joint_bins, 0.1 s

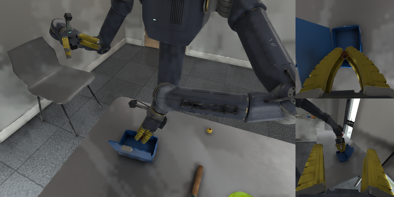R joints -6 34 22 131 -90 85 -75, 389 -248 345, 31 95 -7, 95 -30 7, 110. L joints 62 39 -90 117 -150 75 -16, 505 84 84, 23 -32 -92, -96 -23 -16, 7. Camera 843 300 674, -65 -35 -68, -48 88 0

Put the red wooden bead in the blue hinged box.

128 128 128 128 128 128 128 255 130 122 124 120 131 135 125 3
